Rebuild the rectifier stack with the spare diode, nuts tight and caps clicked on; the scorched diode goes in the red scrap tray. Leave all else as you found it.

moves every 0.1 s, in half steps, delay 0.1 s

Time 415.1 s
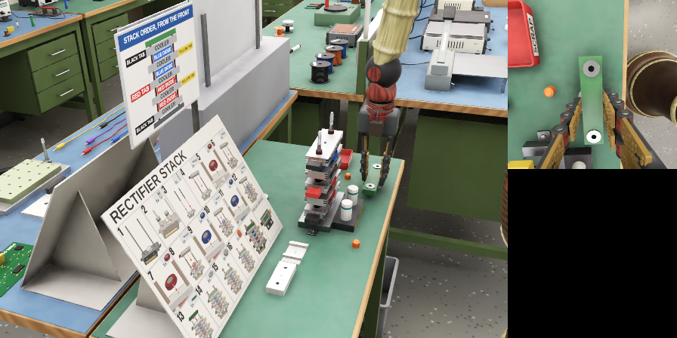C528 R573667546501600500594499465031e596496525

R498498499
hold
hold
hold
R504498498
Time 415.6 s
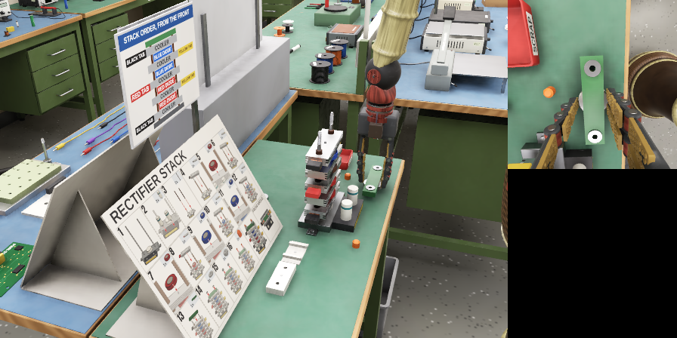C528 R573667546500600500594500465045e595497525

hold
hold
hold
R502468497
R501436496500500500519
R497404498
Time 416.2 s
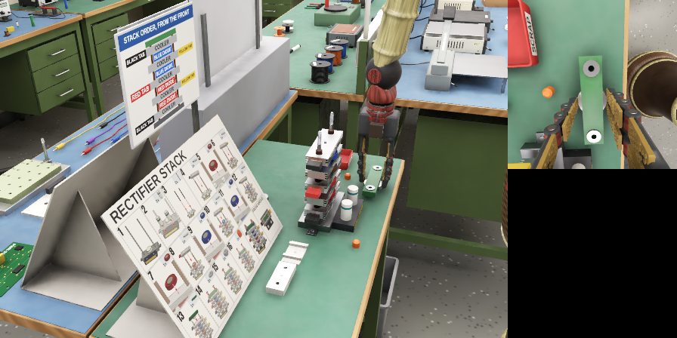C528 R573663546500600500594500465045e597491524

R498388493
R495378491
R488378486
R478378483
R473380476
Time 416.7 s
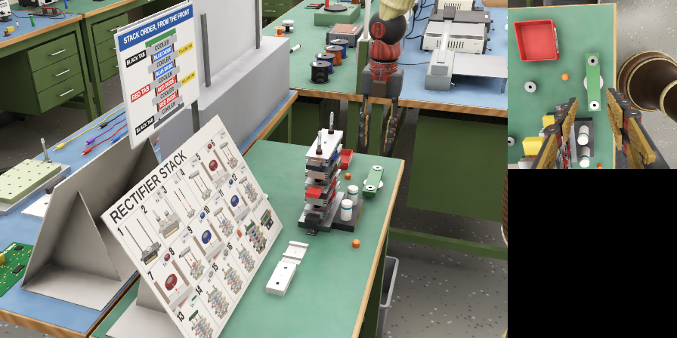C528 R571637544500600501594500465045e604472515

R464386469
R454394458
R439408449
R428426440
R417458431
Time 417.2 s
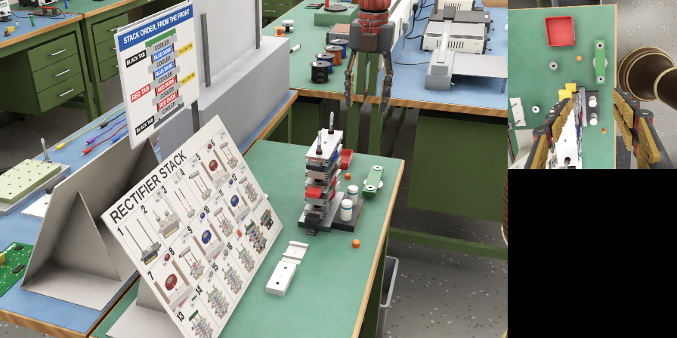C528 R558607534500600501594500465064e610452496

R411490429
R420536434
R434570445
R459588465
R482586484500498503460
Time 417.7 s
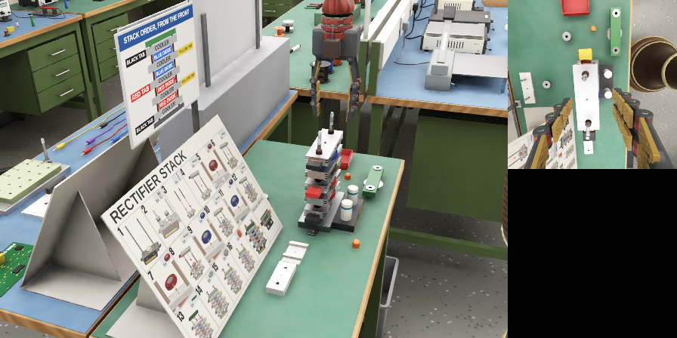C528 R538614518502600501594499465064e595462492

R499566494500500503460
R502540497500500503460
R501516498
R502506497499500502460
R501498498499500502460
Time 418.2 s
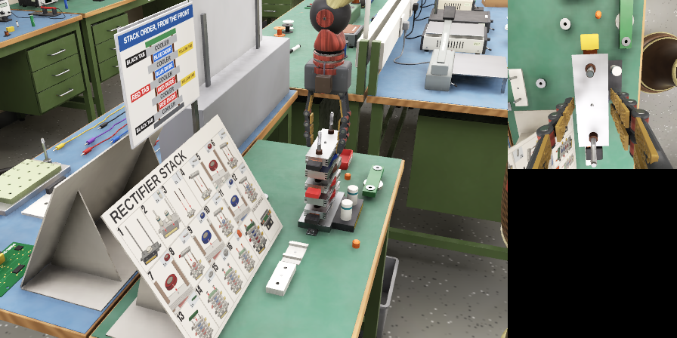C528 R537627517501600501594500465050e590469493

R502498497500500500490
R502498497500500500490
R502498497500500500490
hold
hold
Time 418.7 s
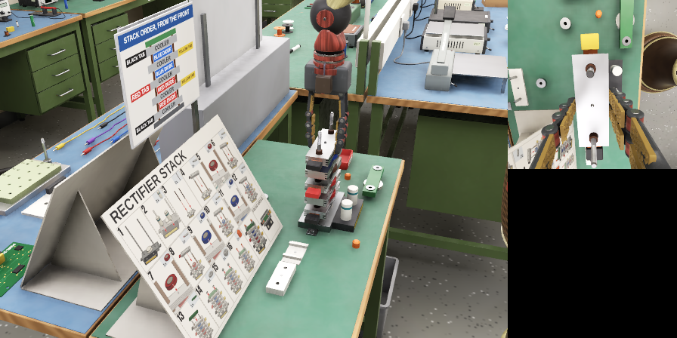C528 R537627517501600500594500465049e590469493

hold
hold
R501468498
R502436497
R501404498
R504394498
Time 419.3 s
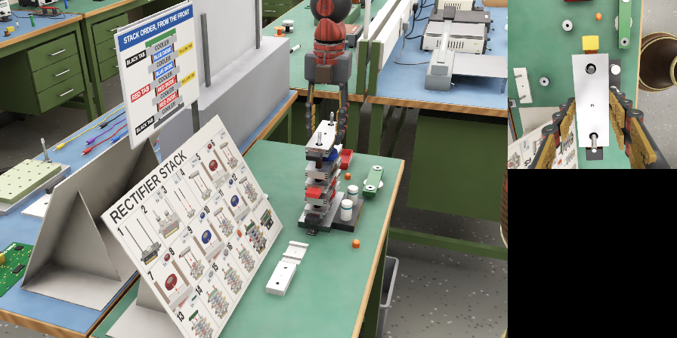C528 R537616516500600500594500465049e595462491

R501402498
R500424490
R497448459
R495468422
R497494391
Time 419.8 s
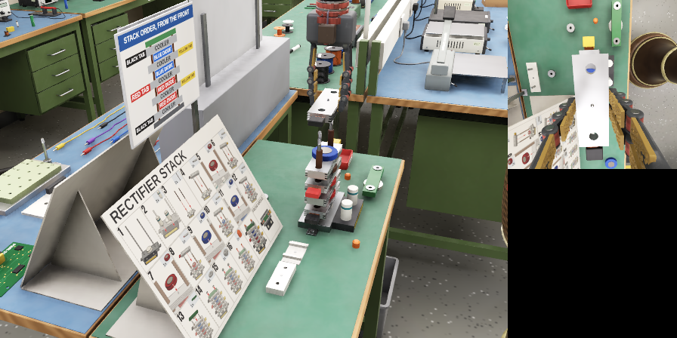C528 R536599508501600500594500465049e603452483

R496514377
R499538376
R496554387
R497574398
R498588409
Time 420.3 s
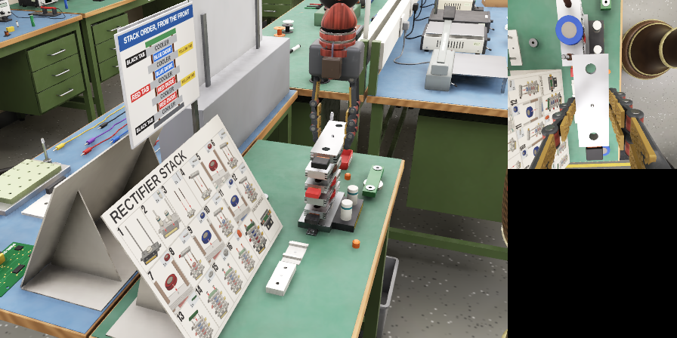C528 R535611477501600501594500465049e596456470

R498600425
R499608438
R500616452
R501620463
R501624476
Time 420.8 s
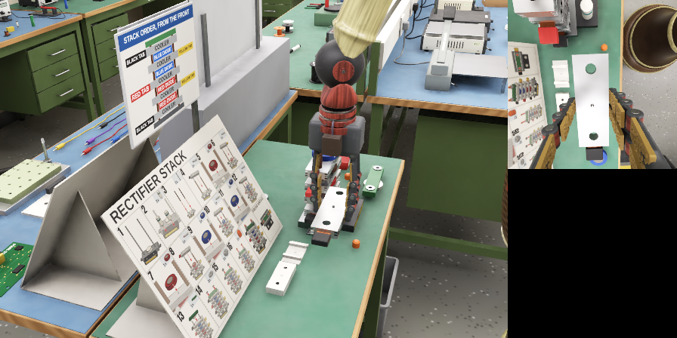C528 R535642461502600501594499465049e579477461

R501620486
R502602494
R501580498499500502515
R500552503
R502528504
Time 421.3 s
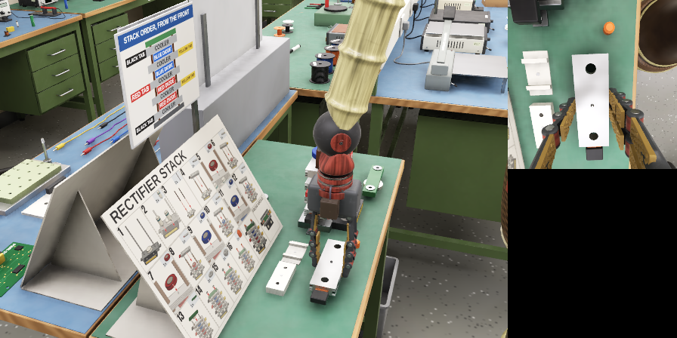C528 R535668458502600500594499465049e569498459

R502508504500500503500
hold
hold
hold
hold
hold
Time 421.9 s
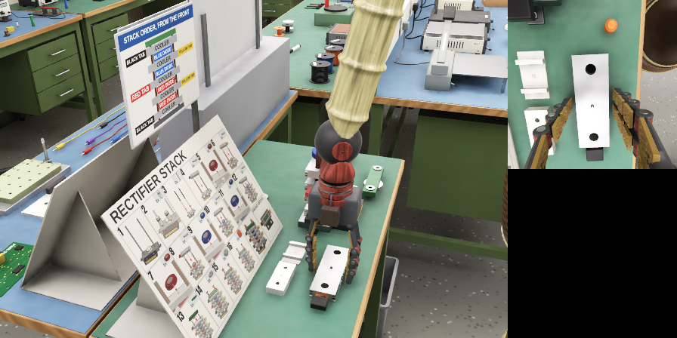C528 R534669458501600501594500465064e569500459

hold
hold
hold
R502498504
hold
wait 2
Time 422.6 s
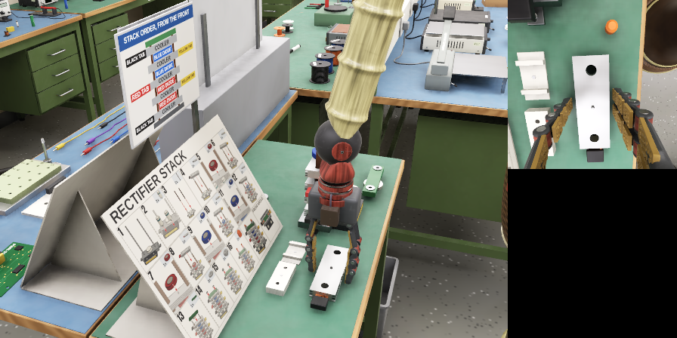C528 R534669459501600501594500465064e569500460

R503466502
R503432502500500500509
R501398506
R505382509
R502372520
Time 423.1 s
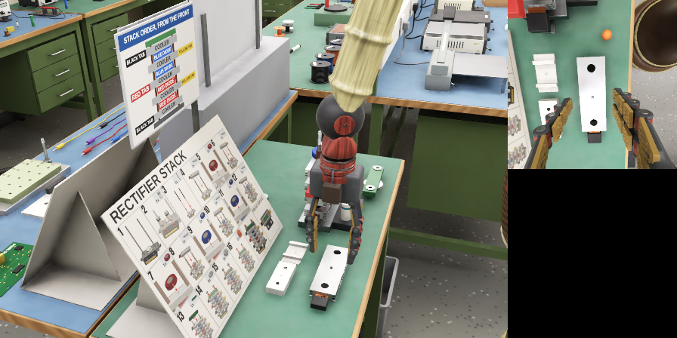C528 R535651460500600501594500465064e576484460

R502374530498500499500
R502378545
R504384559
R503392574
R504404588
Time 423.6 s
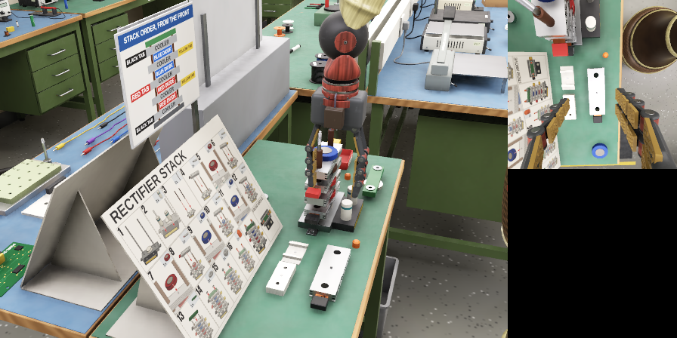C528 R535620472500600500594500465073e592461468

R506420602
R507438613
R505464622
R506494625
R506534615
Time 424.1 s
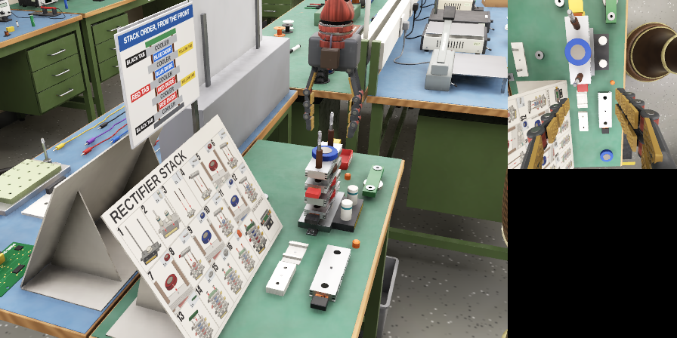C528 R536607502500600499594499465073e599456482

R504566598
R505588565
R504592534504500501460
R504572508504500501460
R503544500502500501460
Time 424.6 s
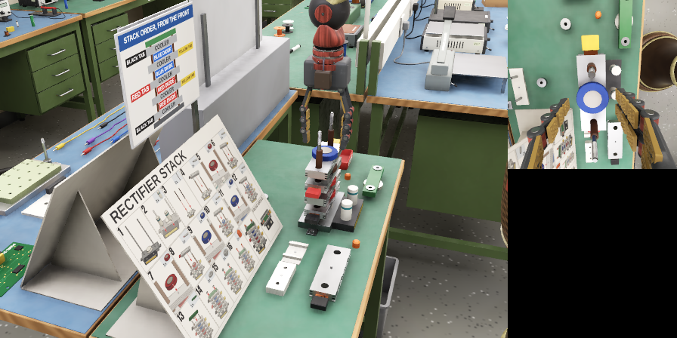C528 R537628517501600500594499465073e589470494

R501518498
hold
R503498500502500501460
R503498500502500501460
R502498497500500500490
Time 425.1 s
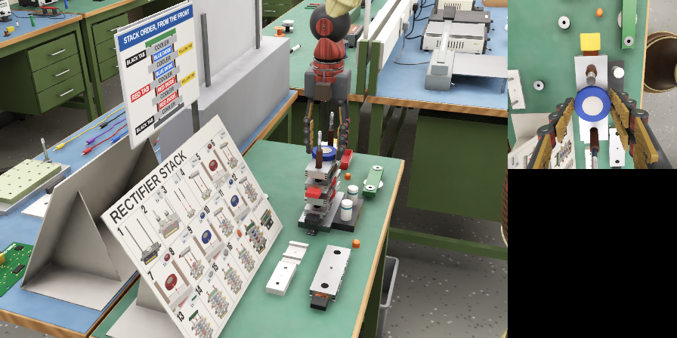C528 R537631517500600500594500465057e588472495

R502498497500500500490
R501498498500500500490
hold
hold
hold
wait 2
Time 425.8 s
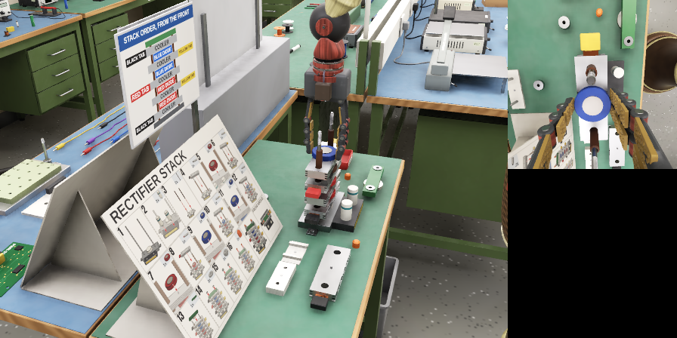C528 R537631517501600500594499465056e588472495

R502472497
R501440498
R500406503
R499390507
R490392523
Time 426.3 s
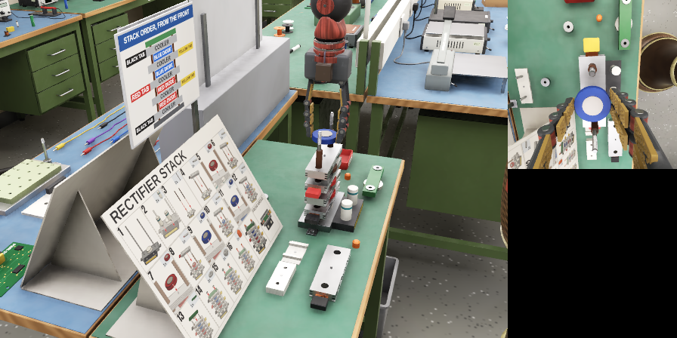C528 R536614518500600500594500465056e596461492

R479412542
R465454567
R456494585
R452532592
R453554591
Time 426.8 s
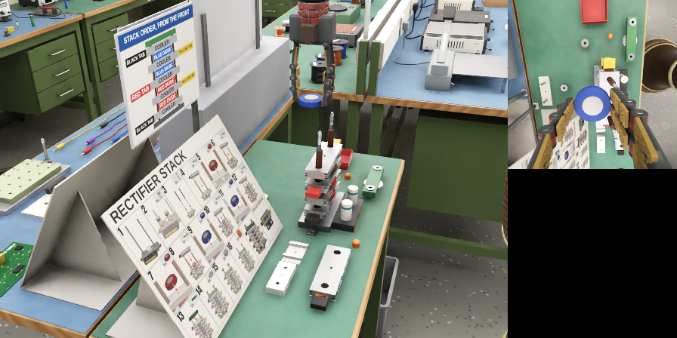C528 R526606536501600499594498465056e593465500

R458568584
R462572580
R464578574
R467584571
R467588568
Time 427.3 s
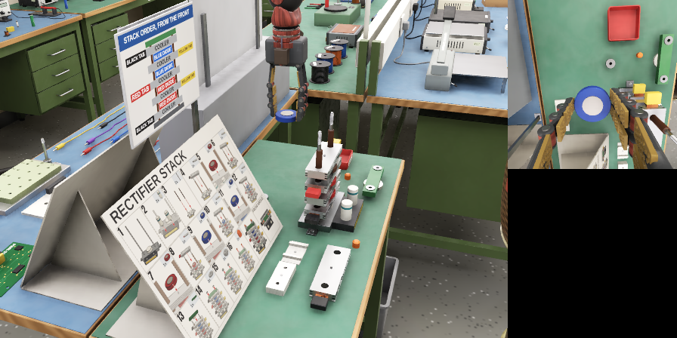C528 R515628558502600499594498466056e582489515

R465590567
R467594564
R471596559
R477592548
R481586536
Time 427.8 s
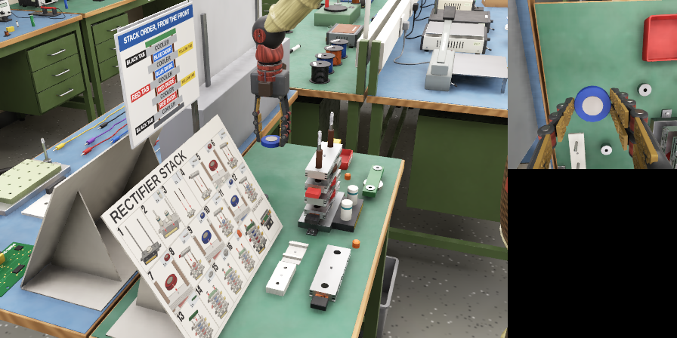C528 R507654574502600499594498465056e575521525

R491572518
R498558503503500502517
R500536497
R502520497
R501506498
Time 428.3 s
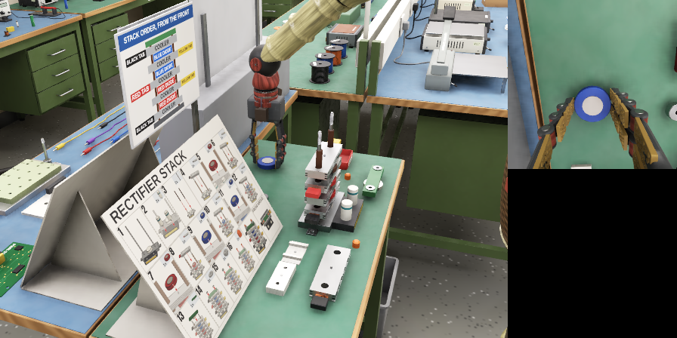C528 R505669577501600500594499465056e574536526

hold
hold
hold
hold
hold
